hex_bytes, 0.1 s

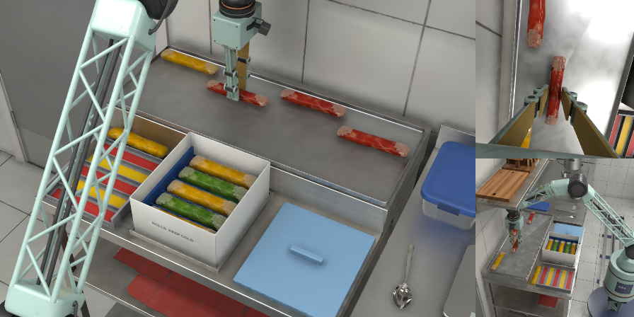R -3 1085 1416, 0 100 0, -48 -1 -88, 34. Base. Camera 1209, 0 69 72, 100 0 0

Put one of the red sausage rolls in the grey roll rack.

8008007A2800800800D00800800800
